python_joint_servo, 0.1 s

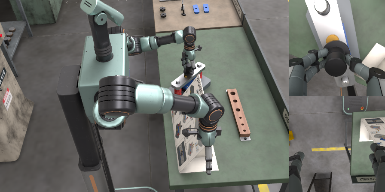R joints -7 147 123 -41 56 111, 397 -332 1360, 0 0 -100, 0 100 0, 126, tips 0 -75 146, 12 74 147, -12 74 147. L joints 8 45 99 46 -104 121, 445 454 1092, 0 0 -100, 42 -91 0, 29, tips 0 23 145, 12 -24 146, -12 -23 146. Torso joints 940. Base. Camera 228 -1040 2358, -3 71 -70, 100 -3 -7
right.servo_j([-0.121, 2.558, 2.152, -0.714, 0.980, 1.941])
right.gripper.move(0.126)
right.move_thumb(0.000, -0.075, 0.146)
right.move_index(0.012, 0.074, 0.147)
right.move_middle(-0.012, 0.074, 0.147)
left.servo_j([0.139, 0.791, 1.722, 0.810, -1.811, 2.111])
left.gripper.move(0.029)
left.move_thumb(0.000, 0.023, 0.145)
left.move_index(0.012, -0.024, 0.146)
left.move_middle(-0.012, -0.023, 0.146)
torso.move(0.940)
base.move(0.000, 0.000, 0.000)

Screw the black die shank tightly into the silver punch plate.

right.servo_j([-0.123, 2.560, 2.150, -0.712, 0.979, 1.939])
left.servo_j([0.139, 0.792, 1.719, 0.812, -1.810, 1.622])
left.gripper.move(0.014)
left.move_thumb(0.000, 0.013, 0.142)
left.move_index(0.012, -0.016, 0.144)
left.move_middle(-0.012, -0.018, 0.144)
